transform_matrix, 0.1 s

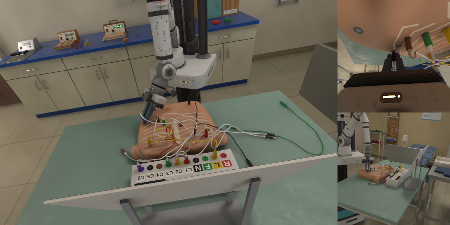R 503 62 867, 57 -31 -76, 49 87 0, 11. Base. Camera 992 486 1374, -67 -41 -62, -42 90 -14
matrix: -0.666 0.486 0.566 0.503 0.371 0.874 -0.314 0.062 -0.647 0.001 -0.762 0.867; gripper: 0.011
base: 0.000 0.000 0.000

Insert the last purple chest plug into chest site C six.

matrix: -0.670 0.485 0.562 0.503 0.373 0.874 -0.311 0.062 -0.643 0.001 -0.766 0.859; gripper: 0.000
